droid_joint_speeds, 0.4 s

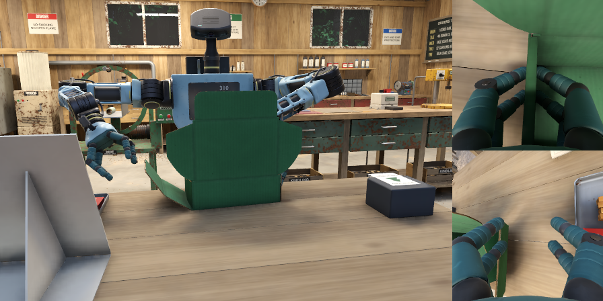R joints 120 85 -125 110 -73 38 -69, 538 -311 126, 60 46 -66, 7 -85 -53, 59, tips 18 -38 131, 19 38 131, -19 37 131, -19 -38 131. L joints 102 33 -120 121 -137 75 16, 507 121 35, 66 12 -75, 12 -99 -6, 4, tips 19 16 130, 19 -5 130, -19 -5 130, -19 16 129. Torso joints 605. Base. Camera 1435 -177 334, -97 16 -20, 17 99 -1

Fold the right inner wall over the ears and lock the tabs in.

[-0.32, -0.11, -0.08, 0.00, 0.43, -0.43, -0.36, 0.47, 0.000, 0.000, 0.000, 0.000, 0.000, 0.000, 0.000, 0.000, 0.000, 0.000, 0.000, 0.000, 0.00, 0.00, 0.00, 0.00, 0.00, 0.00, 0.00, 1.00, 0.000, 0.000, 0.000, 0.000, 0.000, 0.000, 0.000, 0.000, 0.000, 0.000, 0.000, 0.000, 0.000, 0.000, 0.000, 0.000]
